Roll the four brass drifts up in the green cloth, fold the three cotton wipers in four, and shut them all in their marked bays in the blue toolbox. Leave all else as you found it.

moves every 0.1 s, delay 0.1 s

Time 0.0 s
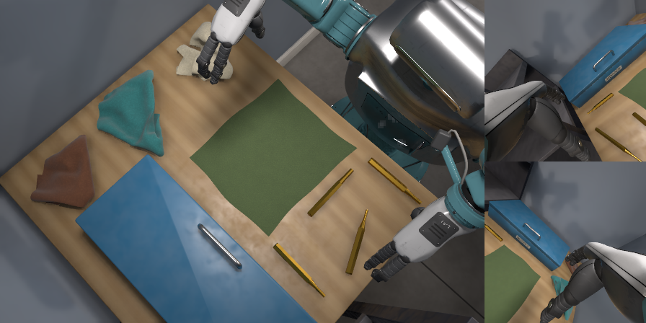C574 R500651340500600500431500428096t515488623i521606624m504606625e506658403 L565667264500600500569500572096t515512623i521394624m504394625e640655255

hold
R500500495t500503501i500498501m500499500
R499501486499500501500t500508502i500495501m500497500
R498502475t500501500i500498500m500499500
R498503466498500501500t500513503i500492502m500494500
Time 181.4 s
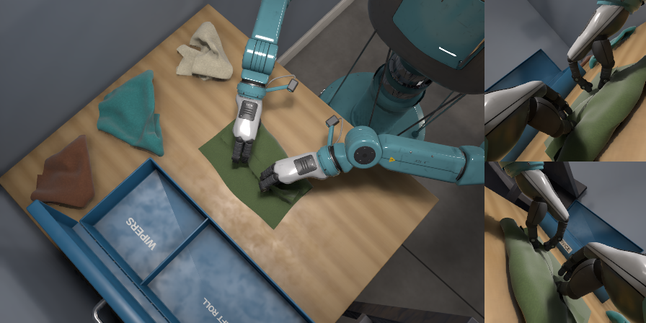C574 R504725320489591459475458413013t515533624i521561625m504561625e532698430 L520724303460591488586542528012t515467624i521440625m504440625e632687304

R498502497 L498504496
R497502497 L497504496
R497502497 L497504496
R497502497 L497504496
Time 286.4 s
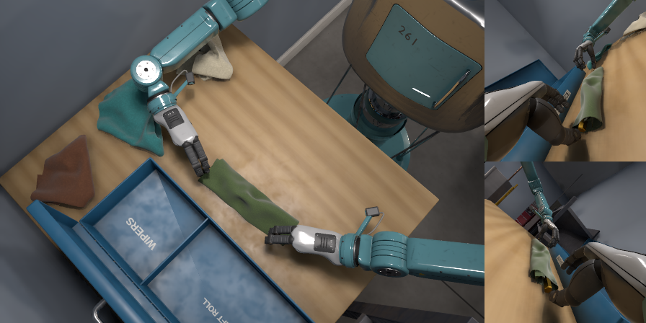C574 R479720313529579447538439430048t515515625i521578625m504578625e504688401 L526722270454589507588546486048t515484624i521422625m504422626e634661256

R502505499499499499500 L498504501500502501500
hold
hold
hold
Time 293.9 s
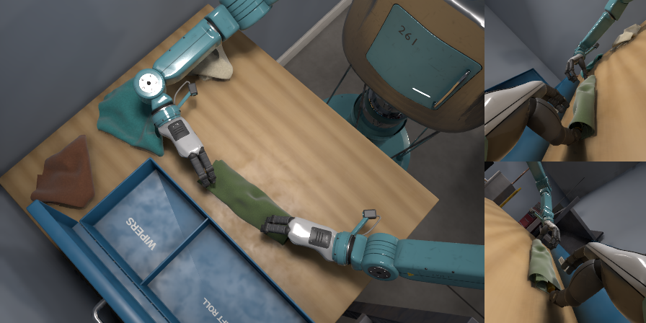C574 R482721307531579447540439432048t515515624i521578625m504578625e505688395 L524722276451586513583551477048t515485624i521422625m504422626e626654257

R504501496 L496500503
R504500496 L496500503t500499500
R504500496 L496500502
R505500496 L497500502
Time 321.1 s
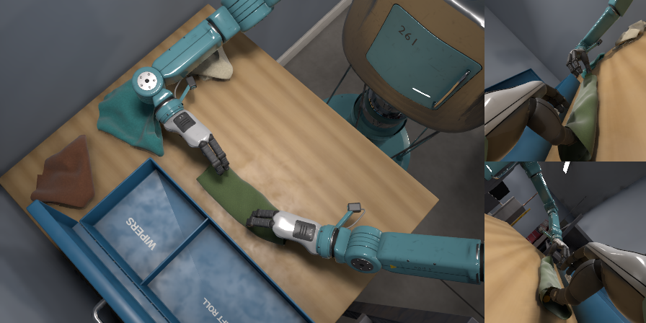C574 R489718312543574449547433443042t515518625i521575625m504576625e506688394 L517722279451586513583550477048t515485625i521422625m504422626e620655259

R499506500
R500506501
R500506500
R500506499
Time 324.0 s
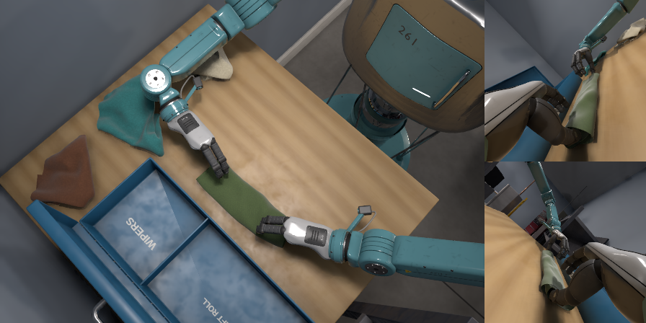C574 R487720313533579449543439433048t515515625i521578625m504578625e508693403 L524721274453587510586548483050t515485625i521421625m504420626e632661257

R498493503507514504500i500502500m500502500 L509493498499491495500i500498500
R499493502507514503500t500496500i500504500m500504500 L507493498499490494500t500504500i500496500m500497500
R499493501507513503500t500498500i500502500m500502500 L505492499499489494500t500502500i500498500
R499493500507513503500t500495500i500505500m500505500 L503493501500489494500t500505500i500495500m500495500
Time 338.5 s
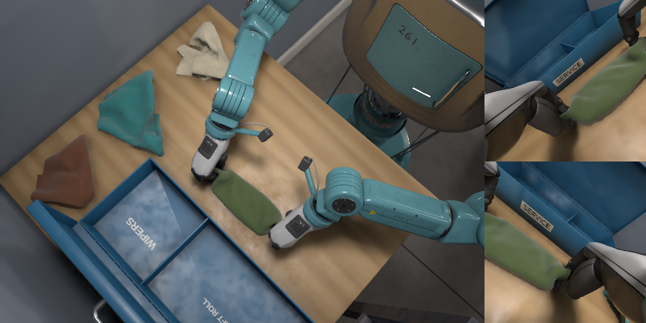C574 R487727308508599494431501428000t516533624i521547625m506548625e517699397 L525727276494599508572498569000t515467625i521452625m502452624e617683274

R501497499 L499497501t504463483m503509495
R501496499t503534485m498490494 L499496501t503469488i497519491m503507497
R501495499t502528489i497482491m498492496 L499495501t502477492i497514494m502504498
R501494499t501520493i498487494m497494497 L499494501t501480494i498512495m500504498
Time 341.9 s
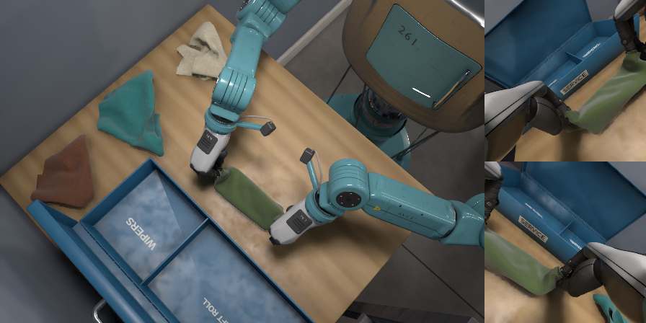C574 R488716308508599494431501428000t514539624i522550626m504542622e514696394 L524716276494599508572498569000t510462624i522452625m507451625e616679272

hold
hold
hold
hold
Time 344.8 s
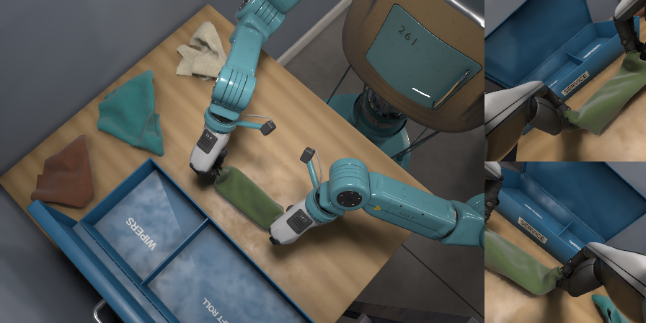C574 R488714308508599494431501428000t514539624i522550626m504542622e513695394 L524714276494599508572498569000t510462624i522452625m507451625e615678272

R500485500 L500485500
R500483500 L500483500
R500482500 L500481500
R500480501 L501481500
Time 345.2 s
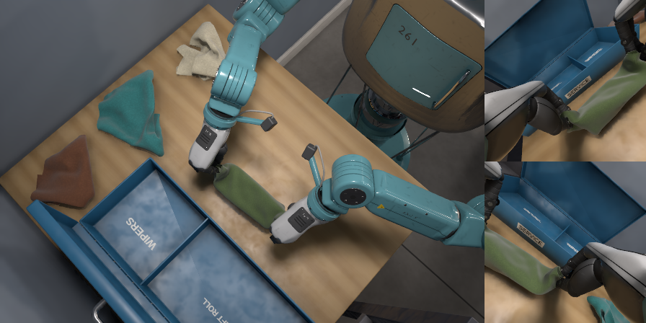C574 R488708308508599494431501428000t514539624i522550626m504542622e512694392 L524708276494599509572498569000t510462624i522452625m507451625e614676271

R500479500 L500479500
R500479500 L500478500e495488495
R500479500 L501479500e496488495
R500479500 L501479500e496489496
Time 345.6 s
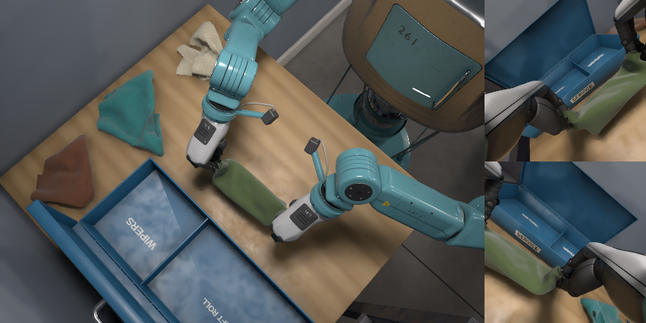C574 R488700308508599494431501428000t514539624i522550626m504542622e510690389 L524700276494599508572498569000t510462624i522452625m507451625e612672269

R501479500 L501479500
R501480501 L500480500
R500480501 L500481500
R499483500 L500483500
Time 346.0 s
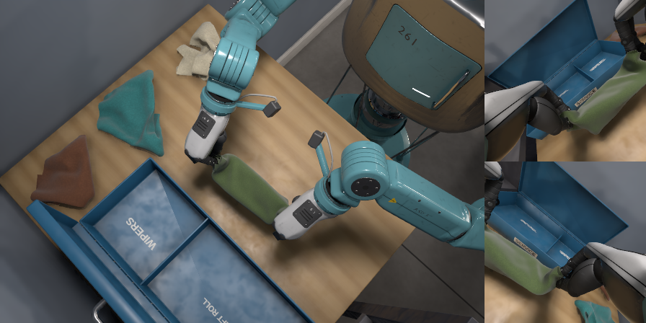C574 R488692308508599494431501428000t514539624i522550626m504542622e508687386 L524692276494599508572498569000t510462624i522452625m507451625e610668268

R500485500 L500485500
R500488501 L500488500
R500490501 L500490500
R500493500 L501492501
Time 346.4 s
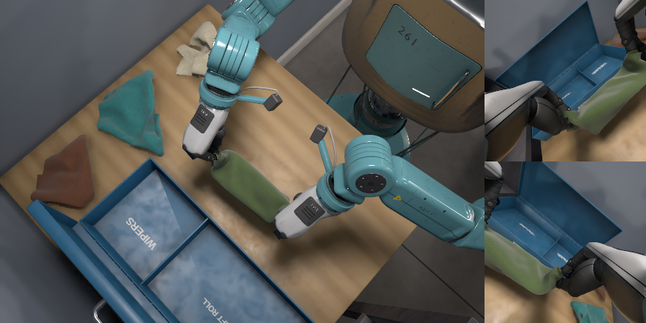C574 R488686308508599494431501428000t514539624i522550626m504542622e506684384 L524686276494599508572498569000t510462624i522452625m507451625e609666268

R500495500 L501494500
R500496500
L500498500
hold
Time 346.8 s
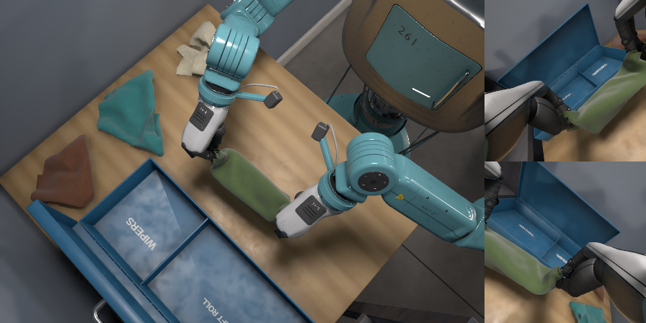C574 R488685308508599494431501428000t514539624i522550626m504542622e506684383 L524685276494599509572498569000t510462624i522452625m507451625e609665268

hold
hold
hold
B501498502
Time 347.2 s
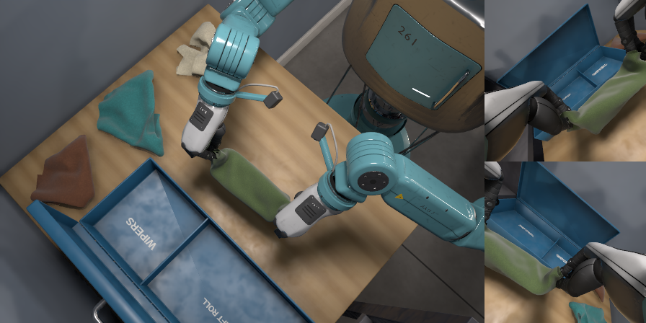C574 R488685308508599494431501428000t514539624i522550626m504542622e506684383 L524685276494599508572498569000t510462624i522452625m507451625e609665268

B505489509
B512475520
B518463530
B520458533
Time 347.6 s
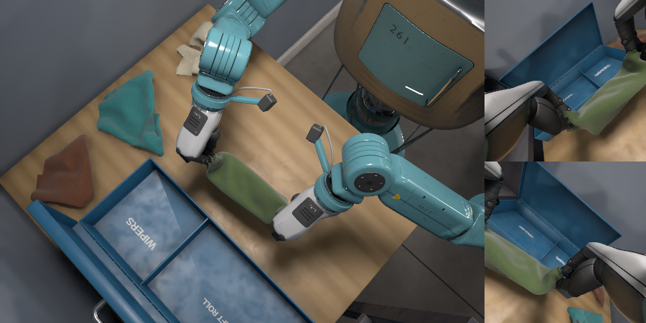C574 R482685304508599494435501424000t514539624i522550626m504542622e496684380 L520685274494599508568498573000t510462624i522452625m507451625e605665271

B518462530
B513473522
B506488511
hold
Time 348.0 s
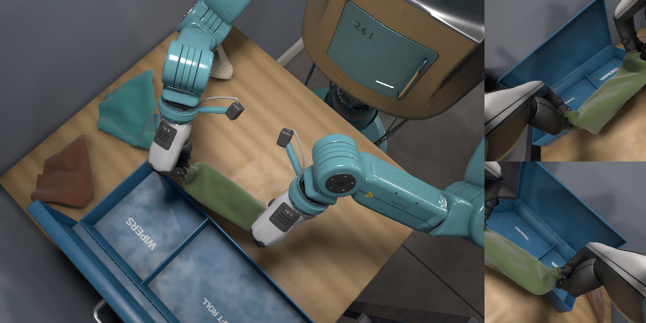C574 R473685299509599495440501420000t514539624i522550626m504542622e483684376 L513685272494600508563498578000t509461624i522452625m507450626e599665275

hold
hold
hold
hold
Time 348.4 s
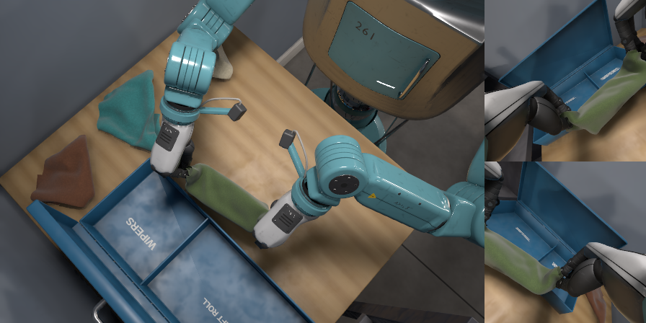C574 R475685299509599495440501420000t514539624i522550626m504542622e484684376 L514685272493599508563498578000t509461624i522453625m507450626e600665275

hold
hold
hold
hold
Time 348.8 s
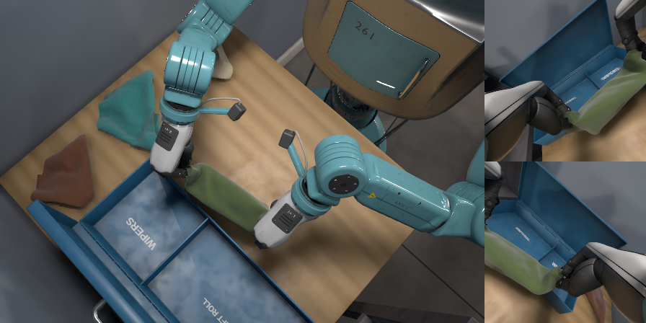C574 R475685299509599495440501420000t514539624i522550626m504542622e483684376 L514685272493600507563499578000t509461624i521453624m507449626e600665275

hold
L501499500500500500500
hold
L500499500
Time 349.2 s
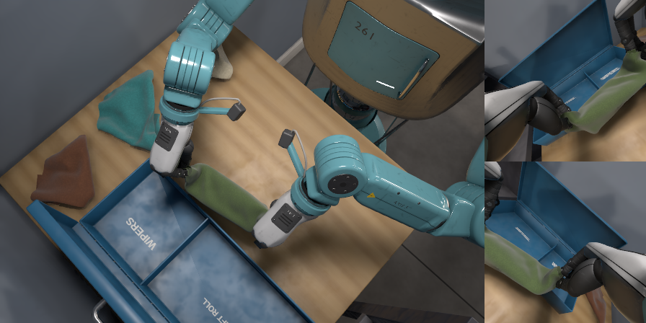C574 R475685299509599495440501420000t514539624i522550626m504542622e483684376 L514685272493600507563498578000t509461624i521453624m507449626e600665275

hold
hold
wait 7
R502499495 L501499495
R503499489500499500500 L502499488500499500500
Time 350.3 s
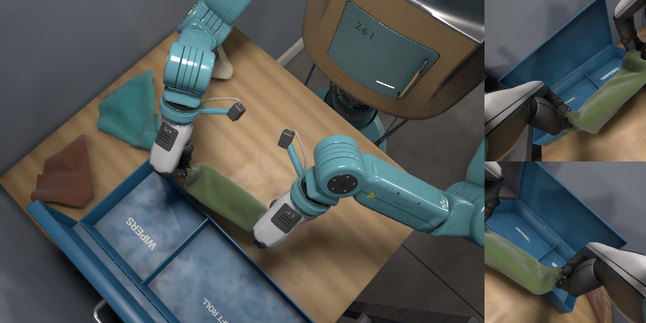C574 R475685299509599495440501420000t514539624i522550626m504542622e484684376 L514685272493600507563498578000t509461624i521453624m507449626e600665274

R504499482 L504498480499499499500
R505499477500499499500 L504498474499498499500
R505499475499498499500 L503499472499498499500
R505499475 L503500472499498499500
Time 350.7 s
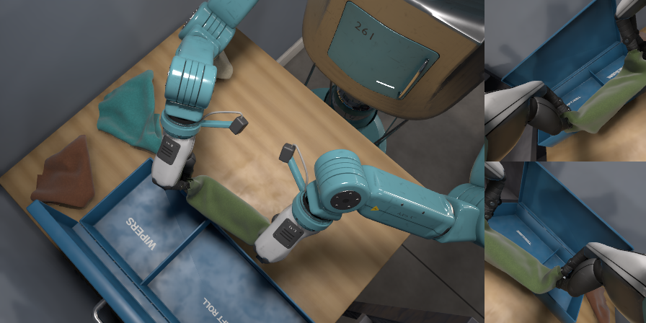C574 R476685290510599495442502419000t514539624i522550626m504542622e486681369 L515685263494600506561498579000t509461624i521453624m507449626e601663273

R505499474499499500500e502487485 L503499472499499499500
R505499474500499500500e498483487 L503498472499499499500
R503499475500499500500e498482488 L502499472499499499500
R503500475499499499500e499482488 L501500472499499499500
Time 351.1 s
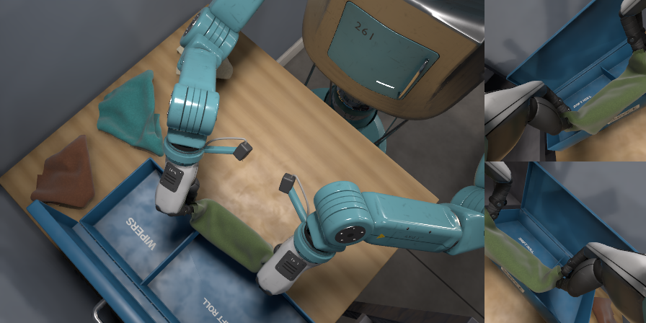C574 R478685279510599496443502418000t514539624i522550626m504542622e486674363 L516685251496600505560498580000t509461624i521453624m507449626e602661272

R503501475e503485487 L501500472
R503502475499499499500 L501501473499499500500
R503503475 L500503473
R503504475499499500500 L499504473499499500500
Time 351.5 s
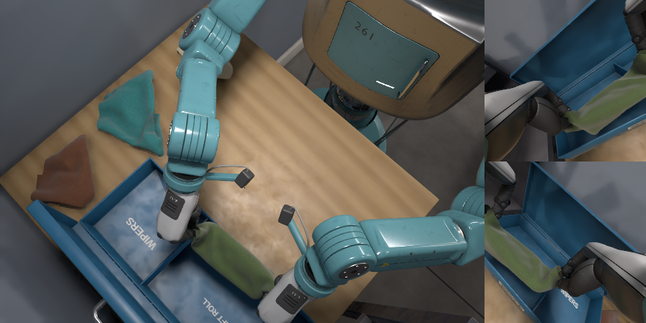C574 R479686268512599495444503417000t514539624i522550626m504542622e489668356 L517686239497600504559498581000t509461624i521453624m507449626e601658272

R502506475 L499505473
R501509477498499499500 L500507474499499499500
R500514481 L499512477
R498518486 L497517482
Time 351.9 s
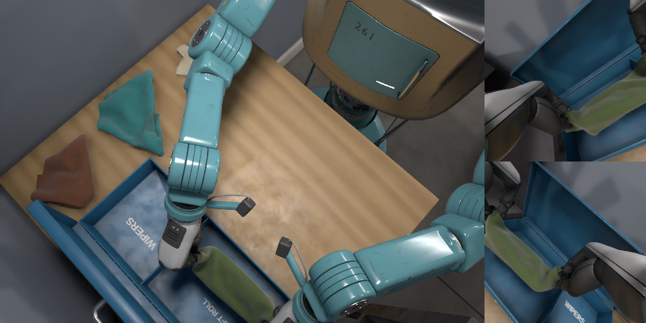C574 R480690258513599494445502416000t514539624i522550626m504542622e494664350 L516690227498600504558498582000t509461624i521453624m507449626e597656273

R498521491 L497521488
R498523496 L498524494
R499523499 L499524497
R499519500 L499521499
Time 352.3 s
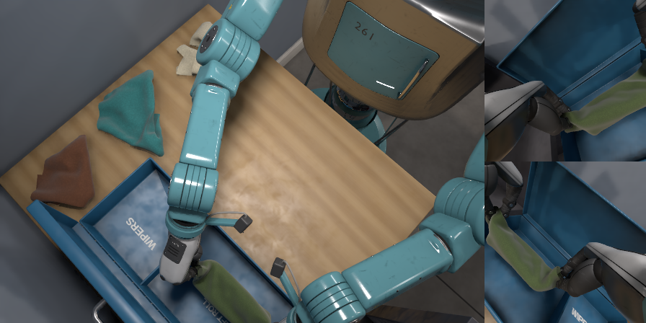C574 R479700255513599494445502416000t514539624i522550626m504542622e497665349 L515699223499600504558498582000t509461624i521453624m507449626e594658275

R500514500 L500515500
R500509500 L500510500
R500504500 L500504500
hold
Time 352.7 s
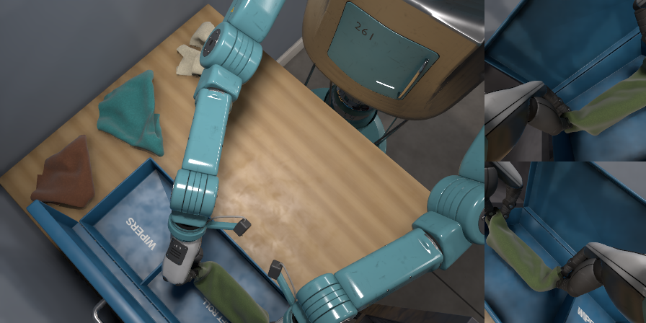C574 R479706254513599494445502416000t514539624i522550626m504542622e498667349 L515706222498600503558498582000t509461624i521453624m507449626e593660276

hold
hold
hold
hold
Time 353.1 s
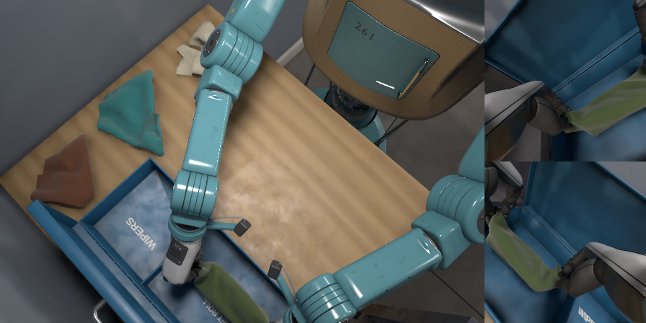C574 R479706254513599494445501416000t514539624i522550626m504542622e498667349 L515706222498600503558498582000t509461624i521453624m507449626e593661276

R500498501
hold
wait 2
L500500500
R500501500501501500500 L500502500
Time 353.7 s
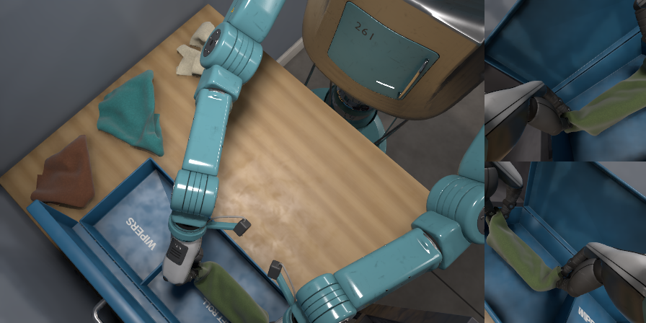C574 R479706254513599494445502416000t514539624i522550626m504542622e498667350 L515706222498600503558498582000t509461624i521453624m507449626e593661276

R500503500501501501500e499496499 L500503500
R501504499e498496500 L500504499
R500504500500501501500e499498499 L500504499500501500500
R500504500e501499499 L500504499
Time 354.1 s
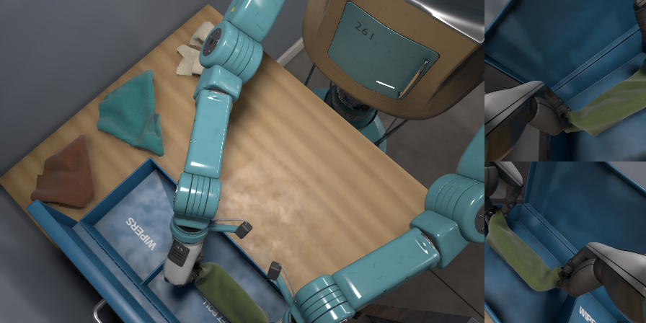C574 R479708254511599494444502417000t514539624i522550626m504542622e498666349 L514708222498600503558498581000t509461624i521453624m507449626e592661277

R500504500501501501500e501498499 L500504499
R500504500e501498498 L500504499
R500504499e501499499 L500505500
R501505500500501500500e501499499 L500504500500501500500
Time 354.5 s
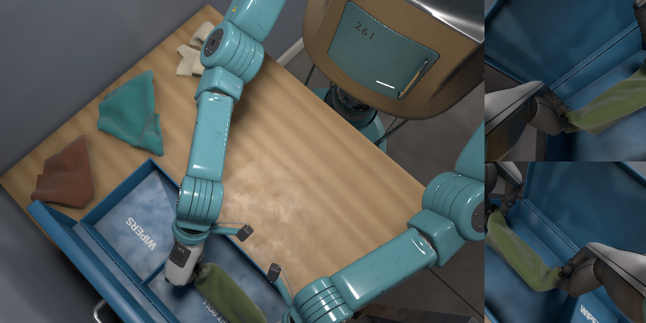C574 R479711254510599495443502418000t514539624i522550626m504542622e498665349 L514711221498600503558498581000t509461624i521453624m507449626e592661278

R501504500e500499500 L500504500
R500504500e500499500 L500504500
R499505500500500501500 L500505500
R500504500 L500504500
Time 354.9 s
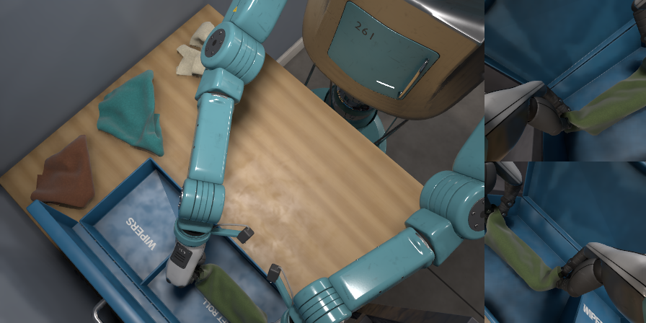C574 R479713254509599495442502418000t514539624i522550626m504542622e499665348 L514713221498600503559498581000t509461624i521453624m507449626e591662278

R501504501 L501504501
R501504501 L501504501
R500505501e498499500 L501504500
R500504501e497498501 L501504500
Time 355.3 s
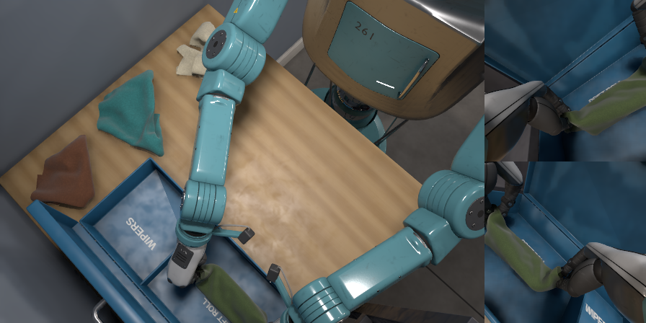C574 R479716254509599495443502418000t514539624i522550626m504542622e499666348 L514716221498600503559498581000t509461624i521453624m507449626e591663279

R500504502e498500501 L501504501
R501504502e499501501 L501505501
R501505502e499503501 L502505501
R500505501 L502505501
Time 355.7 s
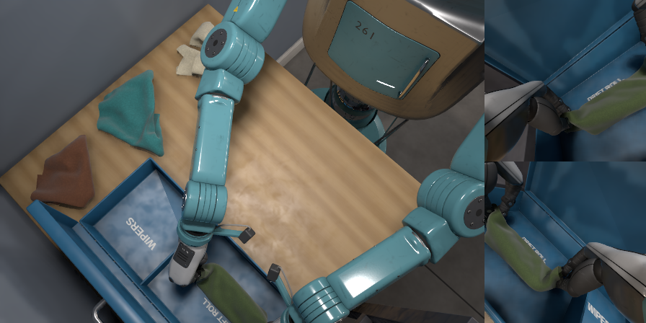C574 R480718254509599495442501418000t514539624i522550626m504542622e498666349 L515718222498600503559498581000t509461624i521454624m507449626e591664279

R500506502 L502506501
R501505502 L502506501
R501505503 L502505501
R501505502 L502505501
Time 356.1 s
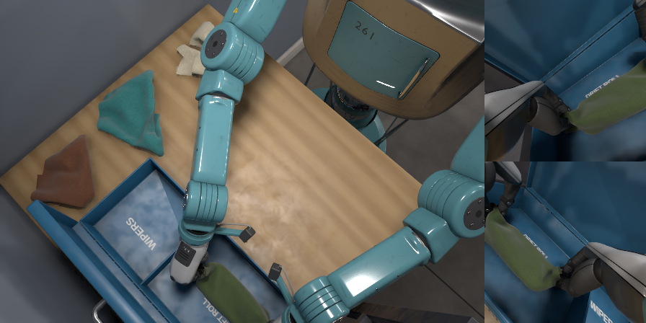C574 R480720255509599495442501418000t514539624i522550626m504542622e498668350 L516720222498600503559498581000t509461624i521454624m507449626e592665279

R501506502 L502505501
R501506502 L502505501
R501505503 L502505501
R501505502 L502506501
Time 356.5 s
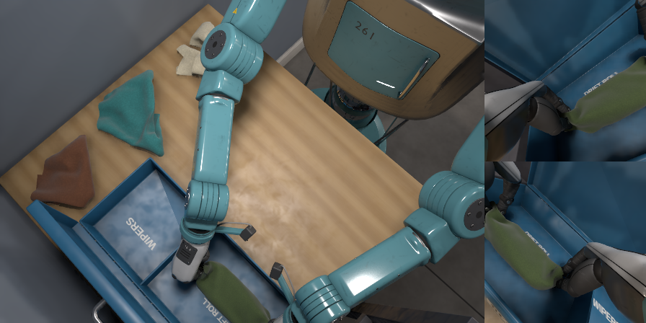C574 R480722256509599495442501418000t514539624i522550626m504542622e498669351 L516722223498600503559498581000t509461624i521454624m507449626e593667279

R501506501 L502506501
R501505501 L502505500
R501504501 L502504500
hold
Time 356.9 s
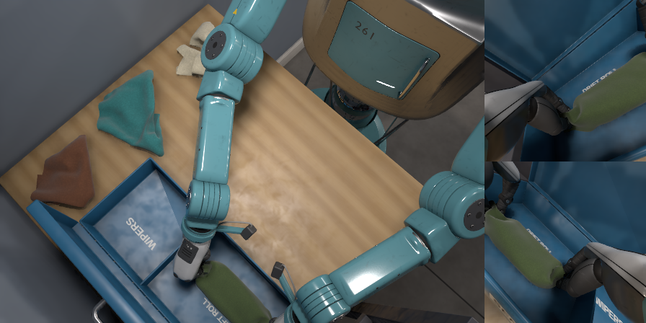C574 R480724257509599495442501418000t514539624i522550626m504542622e498670351 L517724223498600503559498581000t509461624i521454624m507449626e594668279

hold
L500501500
hold
R500499500
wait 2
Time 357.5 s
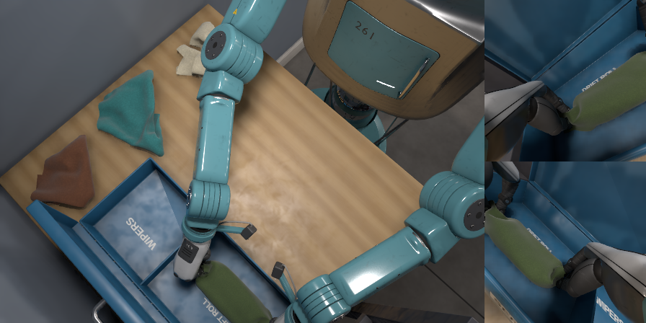C574 R481724257509599495442501418000t514539624i522550626m504542622e498670351 L517724223498600503559498581000t509461624i521454624m507449626e594668279

hold
R500501500 L500501500
R500502500t504526488i496480490m501497498 Lt509472487i497517491m498511494
Rt502513496i498493496m500505501 Lt507486495i499504497m498503497
Rt501500500i499505499m500509501 L501501499t507500500i500489502m498494499
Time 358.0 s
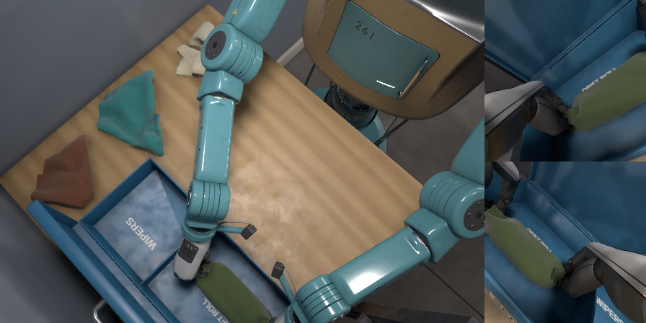C574 R480724257509599495442501418000t514539624i522551626m505544623e498670351 L517725223499600503559498581000t508461624i521453624m505449626e594668279

R500501500t501496501i499509500m500514503 Lt507504501i500487501m499492499
Rt501495501i499507499m499510502 Lt507505501i499488500m499493499
Rt501495501i499505499m500508501 Lt505505501i499493499m499496500
Ri500501500m499503500 Lt501502500i500498500
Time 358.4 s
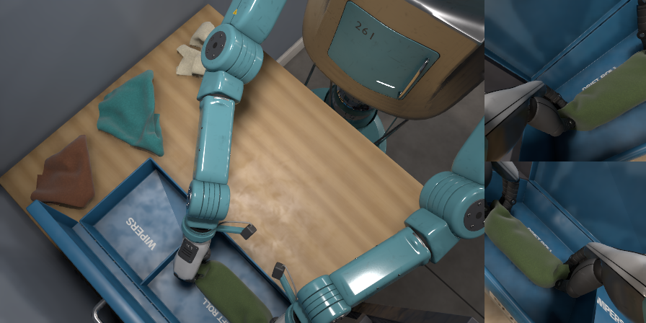C574 R480725257509599495442502418008t515535624i521559625m504557625e498671351 L517725223499600503559498581010t516465624i521440625m504441625e594668279

Rt500499500m500503500 Lt499502500i500499501m500498501
Rt500497500i500502501m500505501 Lt499503500i500499501m500497501
Rt500499500i500501500m500502500 Lt499502500m500498500
R499499501t500494500i500506500m500506500 L501499499t500506500i500495500m500495500
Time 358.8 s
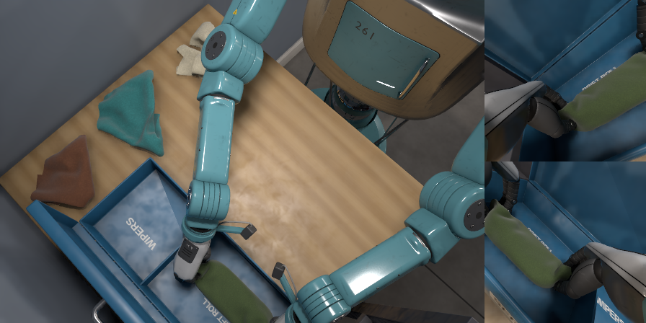C574 R480725257509599495442502418013t515533624i521561625m504561626e498671351 L517725223498600503559498581014t515468624i521438626m504439625e594668279

Rt500499500i500501500m500501500 Lt500501500i500499500m500499500
R499500502t500495500i500506500m500506500 L501499499t500506500i500495500m500494500
R499500501t500499500i500501500m500501500 L501499499t500501500i500499500m500499500
R498499501t500494500i500506500m500506500 L501498499t500506500i500494500m500494500
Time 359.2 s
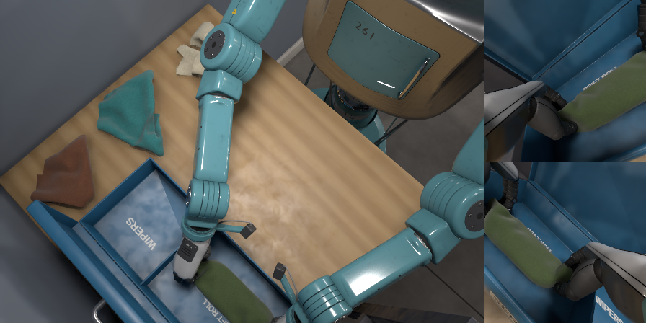C574 R480724257509599495443501418022t515529625i521565625m504565625e497671352 L518724222498600503559498581023t515472624i521434626m504434625e594668279

R499497500t500499500i500501500m500501500 L500498500t500501500i500499500m501500500
R500496500t500494500i500506500m500505500 L500496500t500506500i500495500m500494500
R500494500t500495500i500505500m500505500 L500494500t500505500i500495500m500495500
R500491500 L500491500
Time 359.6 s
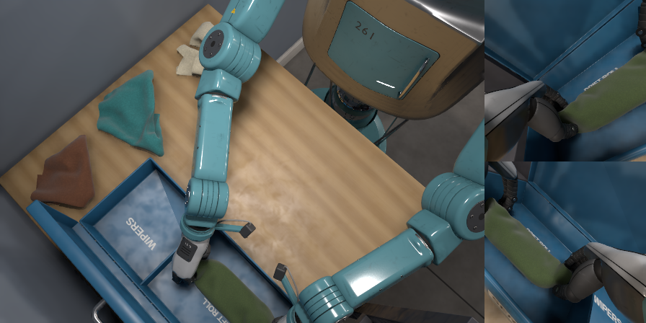C574 R480723257509599495442502418031t515524625i521570625m504570625e497671352 L518723222498600503559498581032t515476624i521430626m504430625e595668278

R500488500 L500488500
R500484500 L500484500
R500481500 L500481500
R500478500 L500478500
